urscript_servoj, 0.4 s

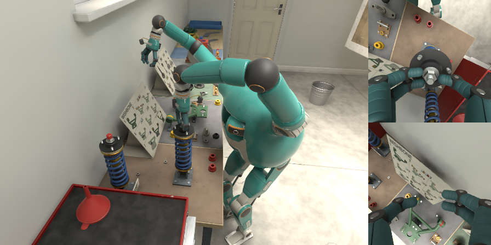R joints 144 124 -86 101 106 -102 91, 381 -515 408, 36 6 -93, 17 -98 0, 42, tips 0 -30 129, 12 29 130, -12 29 130. L joints 160 42 -112 100 -41 70 148, 403 -15 320, -1 -1 -100, 21 98 -1, 24, tips 0 23 130, 12 -19 131, -12 -15 131. Torso joints 417. Base. Camera 741 686 895, -36 -73 -58, -90 44 0
servoj([2.5086, 2.1590, -1.5087, 1.7696, 1.8552, -1.7880, 1.5899]) # right
rq_move(170) # right
set_thumb([0.000, -0.030, 0.129]) # right
set_index([0.012, 0.029, 0.130]) # right
set_middle([-0.012, 0.029, 0.130]) # right
servoj([2.7922, 0.7248, -1.9569, 1.7485, -0.7175, 1.2196, 2.5830]) # left
rq_move(207) # left
set_thumb([0.000, 0.023, 0.130]) # left
set_index([0.012, -0.019, 0.131]) # left
set_middle([-0.012, -0.015, 0.131]) # left
set_torso([0.417])
set_base([0.000, 0.000, 0.0000])

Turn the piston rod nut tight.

rq_move(169) # right
set_thumb([0.000, -0.031, 0.129]) # right
set_index([0.012, 0.030, 0.130]) # right
set_middle([-0.012, 0.030, 0.130]) # right
rq_move(239) # left
set_thumb([0.000, 0.010, 0.123]) # left
set_index([0.012, -0.008, 0.126]) # left
set_middle([-0.012, -0.007, 0.126]) # left
